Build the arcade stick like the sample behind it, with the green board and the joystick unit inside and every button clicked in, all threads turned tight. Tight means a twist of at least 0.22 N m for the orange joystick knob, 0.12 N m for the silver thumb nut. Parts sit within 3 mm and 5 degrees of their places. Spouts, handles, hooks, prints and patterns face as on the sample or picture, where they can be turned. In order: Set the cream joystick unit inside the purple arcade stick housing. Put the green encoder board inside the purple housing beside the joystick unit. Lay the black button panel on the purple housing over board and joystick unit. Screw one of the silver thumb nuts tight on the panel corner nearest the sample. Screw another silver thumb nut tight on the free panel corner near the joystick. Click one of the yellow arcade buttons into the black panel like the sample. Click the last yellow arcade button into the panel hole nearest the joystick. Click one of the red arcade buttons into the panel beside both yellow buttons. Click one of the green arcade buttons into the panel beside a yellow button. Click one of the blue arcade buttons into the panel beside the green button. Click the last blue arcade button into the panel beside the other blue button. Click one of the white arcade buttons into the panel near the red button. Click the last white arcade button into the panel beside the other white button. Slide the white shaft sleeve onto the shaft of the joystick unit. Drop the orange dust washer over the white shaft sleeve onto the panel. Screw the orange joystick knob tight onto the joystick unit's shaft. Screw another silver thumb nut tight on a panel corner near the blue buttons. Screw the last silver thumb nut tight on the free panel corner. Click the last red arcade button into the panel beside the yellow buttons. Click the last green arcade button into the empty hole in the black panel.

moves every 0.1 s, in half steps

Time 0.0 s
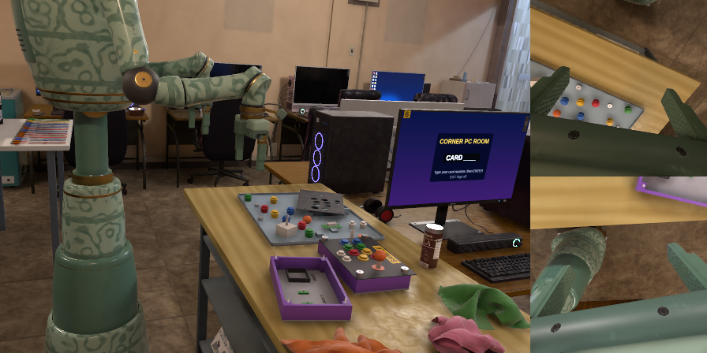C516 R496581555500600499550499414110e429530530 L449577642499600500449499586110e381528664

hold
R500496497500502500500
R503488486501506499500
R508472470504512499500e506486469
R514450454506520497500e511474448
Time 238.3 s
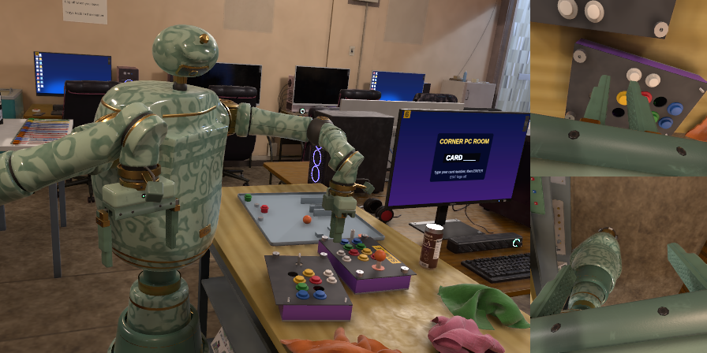C516 R453593432500600500427500432110e386567430 L559624538498600499520500402021e551563607

L537488603501472499500e497480592
L539496601501470499500
L539498601501470501500
L539500601501470501500
L539500601503470500500
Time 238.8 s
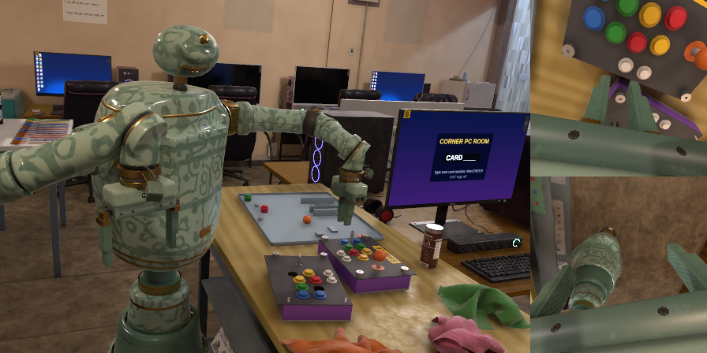C516 R453593432500600500427500432110e386567430 L570623567499600499547500412021e547560632

L537500600501470499500
L537500600501470499500
L539500601501470499500
L540500600501470499500
L539502598500472500500
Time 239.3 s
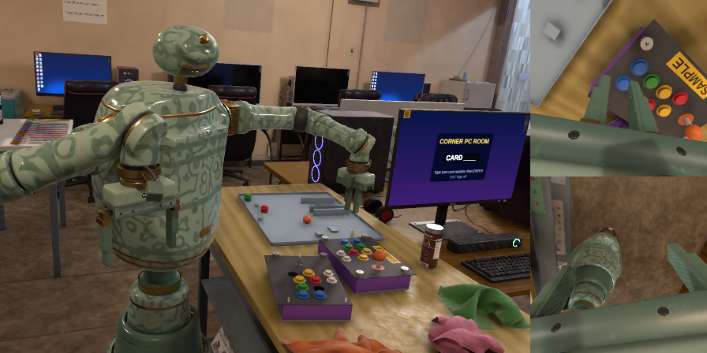C516 R453593432500600500427500432110e386567430 L581623595499600500570500429021e539560651

L537506600500474500500
L536514598501474499500
L533528590501476499500
L526554561501480499500e491510511
L512574530501484499500e499516499
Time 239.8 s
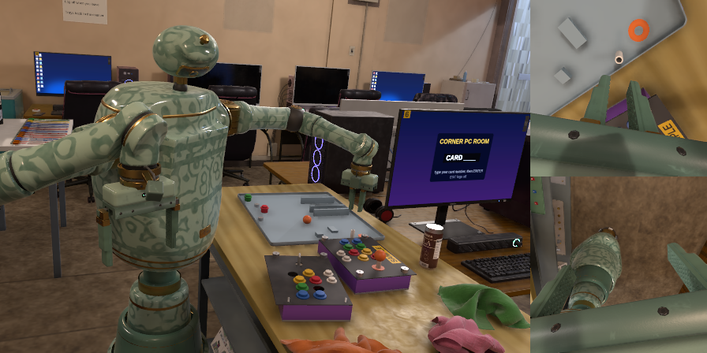C516 R453593432500600500427500432110e386567430 L589633617500600500584500446021e532562659

L504564510501490499500e504518493
L500544503
L499522499
hold
hold
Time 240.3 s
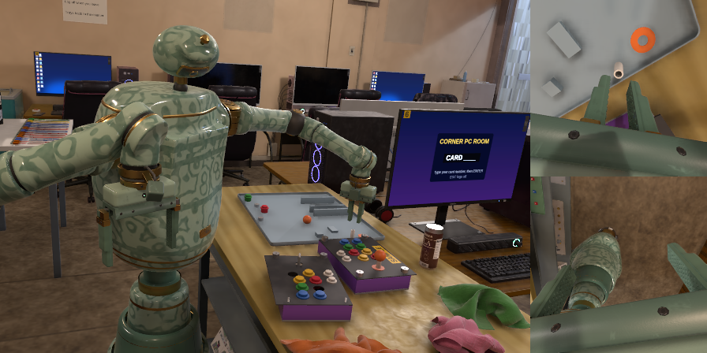C516 R453593432500600500427500432110e386567430 L589641618500600501586500449021e533565658

hold
L500516500
L500534500
L499540501
L499538501
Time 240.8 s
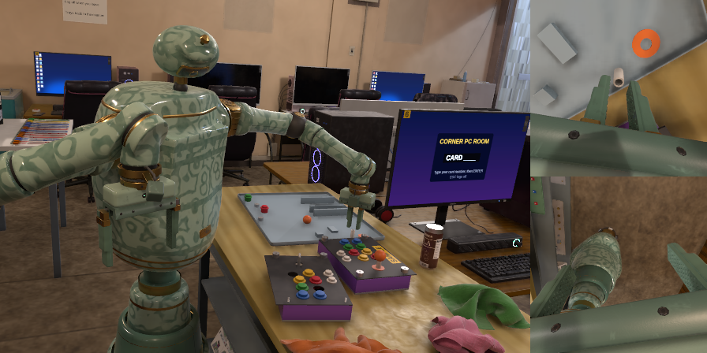C516 R453593432500600500427500432110e386567430 L589648618500600501586500449021e534567657

L500532500
L499526499
L500514500
hold
hold
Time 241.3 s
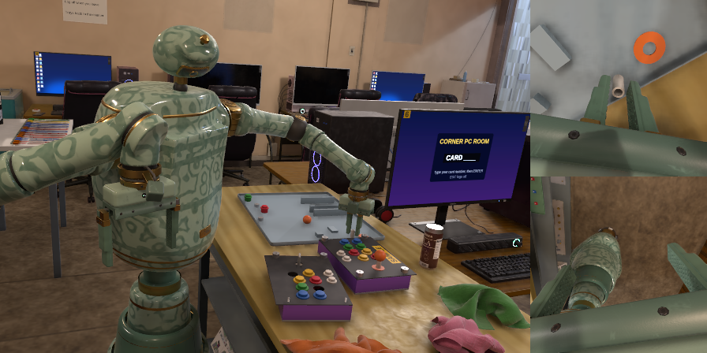C516 R453593432500600500427500432110e386567430 L589653618500600501586500449021e534570655

L497500500500500500479
hold
hold
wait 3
L500476500
L500450500
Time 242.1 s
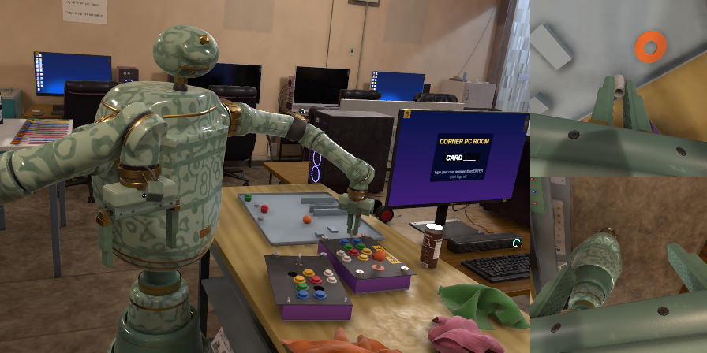C516 R453593432500600500427500432110e386567430 L589651618500600501586500449012e534569656

L499422501
L497404500
L497398497500504500500
L493400487501508501500
L473426460501520501500e501472499
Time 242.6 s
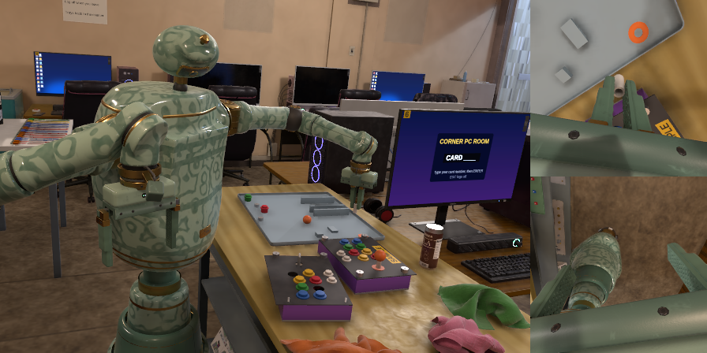C516 R453593432500600500427500432110e386567430 L588626616501600501584500446012e532561660

L451456431499532501500
L441478415499540501500
L438492412501544501500
L440500411501544501500
L438502412499546501500
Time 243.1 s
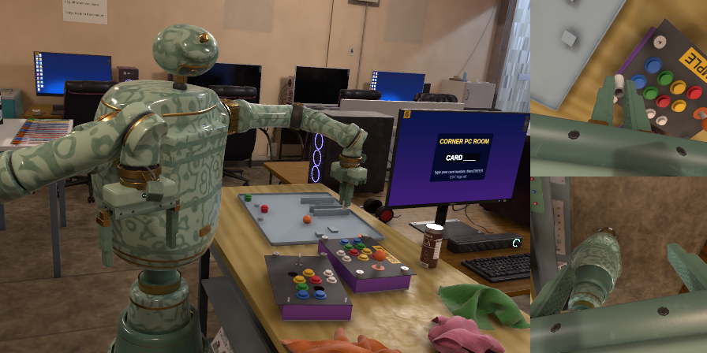C516 R453593432500600500427500432110e386567430 L573620594501600501559501419012e536559655

L438502412499548501500
L438504412499548501500e532498450
L438504412499546501500
L438502412500546500500
L438502412500546500500
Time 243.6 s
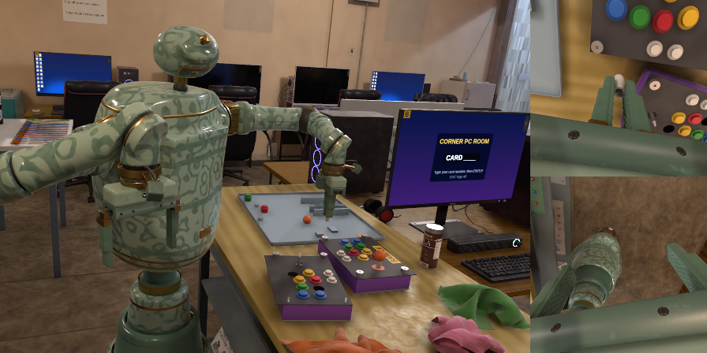C516 R453593432500600500427500432110e386567430 L556621569501600501517501401012e545560640

L438504415499544501500
L440506414499542501500
L441512415499538501500
L444522421499528501500
L451532431497518500500
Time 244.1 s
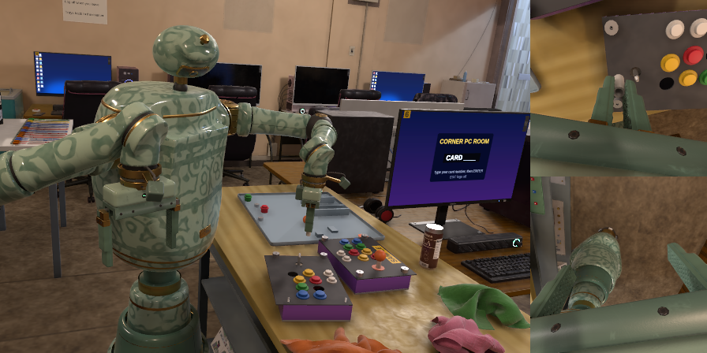C516 R453593432500600500427500432110e386567430 L542624547500600501482501402012e551563616

L468536458
L489534486500502500500
L499520499
hold
hold
L500500500
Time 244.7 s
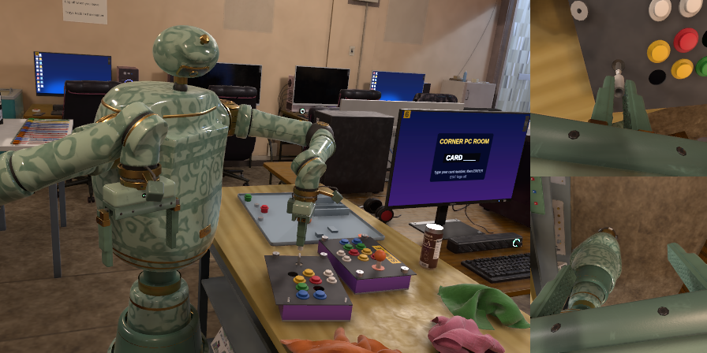C516 R453593432500600500427500432110e386567430 L536631540500600500476500403012e550568610

L501504501
L501510501
L499512501
L499510501
L500510500
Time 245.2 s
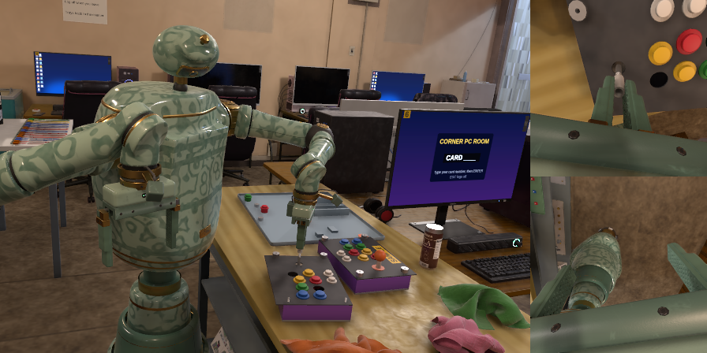C516 R453593432500600500427500432110e386567430 L536634540500600500476500403012e550569610

L500510500
L499510501
L499510501
L500510500
L500510500
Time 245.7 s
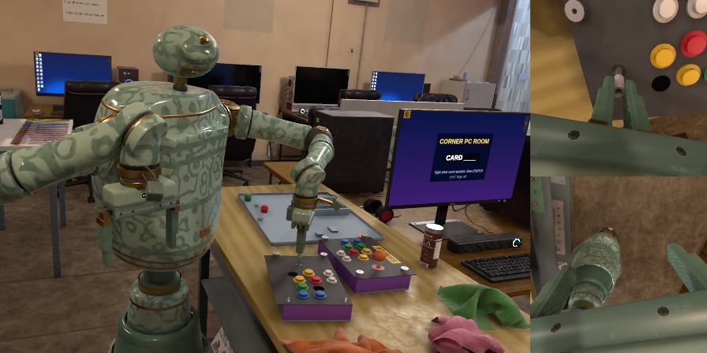C516 R453593432500600500427500432110e386567430 L536636540500600501476500403012e550571609

L500510500
L499510501
L499510501
L501510501
L501510501
